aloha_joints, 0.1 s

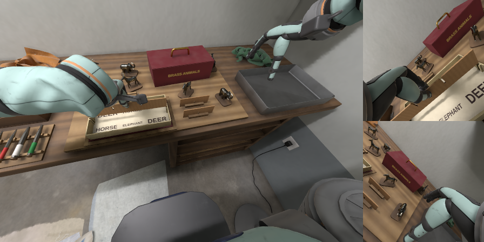R joints 79 110 -34 127 123 -91 75, 446 -317 217, 0 0 -100, 100 0 0, 81, tips 13 -10 103, 18 89 104, 3 90 105. L joints 98 53 -66 129 96 -121 139, 487 70 97, 10 -3 -99, -99 -6 -10, 0, tips 13 -32 104, 18 -43 106, 3 -45 105. Torso joints 152. Base. Camera 199 -22 399, 52 -18 -84, -24 -97 6
[1.710, 0.934, -1.149, 2.255, 1.677, -2.103, 2.420, 0.00, 0.013, -0.032, 0.104, 0.018, -0.043, 0.106, 0.003, -0.045, 0.105, 1.372, 1.911, -0.588, 2.217, 2.147, -1.593, 1.311, 1.00, 0.013, -0.010, 0.103, 0.018, 0.089, 0.104, 0.003, 0.090, 0.105, 0.152, 0.000, 0.000, 0.000]

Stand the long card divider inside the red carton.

[1.684, 0.923, -1.139, 2.258, 1.661, -2.119, 2.436, 0.00, 0.014, -0.041, 0.101, 0.017, -0.037, 0.104, 0.004, -0.044, 0.104, 1.373, 1.911, -0.588, 2.216, 2.147, -1.594, 1.312, 1.00, 0.013, -0.010, 0.103, 0.018, 0.089, 0.104, 0.003, 0.090, 0.105, 0.152, 0.000, 0.000, 0.000]
